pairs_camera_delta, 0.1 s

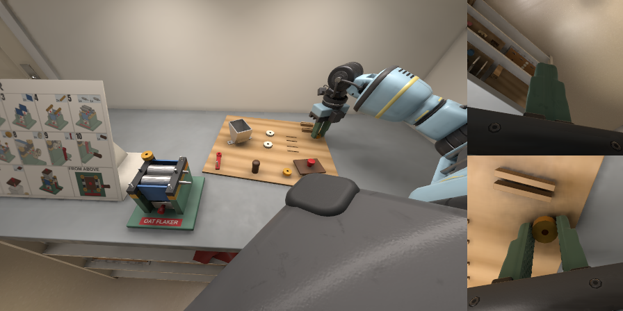R 328 -84 605, 0 72 70, 96 -19 20, 25. L -433 198 -6, 0 72 69, -89 31 -32, 0. Base. Head -42 44. Camera 386, 0 -72 -69

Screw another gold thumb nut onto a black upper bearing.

R: position x=-6 y=-7 z=-13 rotation rx=+0.0 ry=-1.6 rz=-1.6 grip=-25 | L: grip=+1 | base forward=+0 left=+0 turn_left=+0.0
